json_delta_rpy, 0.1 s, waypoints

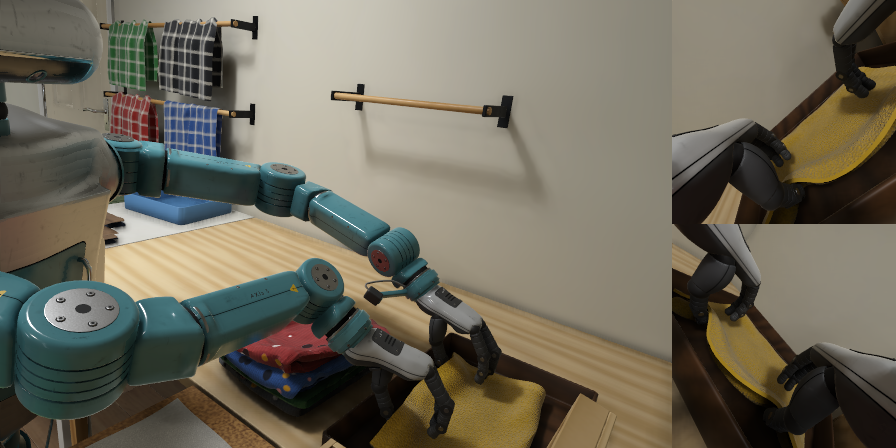R 701 71 45, 28 -4 -96, 95 -11 28, 38, tips 15 21 124, 21 73 125, 4 73 125. L 767 218 44, 26 -9 -96, -90 32 -28, 38, tips 15 -20 124, 21 -73 126, 4 -74 126. Base. Camera 696 -465 462, -22 93 -28, 96 25 8

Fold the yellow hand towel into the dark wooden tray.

{"right": {"position": {"x": -9.1, "y": 4.1, "z": 13.0}, "rotation": {"roll": 0.0, "pitch": 0.2, "yaw": 0.0}, "grip": 0.45, "thumb": {"thumb_x": 0.0, "thumb_y": -2.7, "thumb_z": 0.0}, "index": {"index_x": 0.0, "index_y": 2.6, "index_z": 0.0}, "middle": {"middle_x": 0.0, "middle_y": 2.6, "middle_z": 0.0}}, "left": {"position": {"x": -9.6, "y": 3.7, "z": 13.6}, "rotation": {"roll": -0.5, "pitch": -1.0, "yaw": 0.0}, "grip": 0.45, "thumb": {"thumb_x": 0.0, "thumb_y": 3.1, "thumb_z": 0.0}, "index": {"index_x": 0.0, "index_y": -3.3, "index_z": 0.0}, "middle": {"middle_x": 0.0, "middle_y": -3.3, "middle_z": 0.0}}, "base": {"forward": 0.0, "left": 0.0, "turn_left": -0.1}}
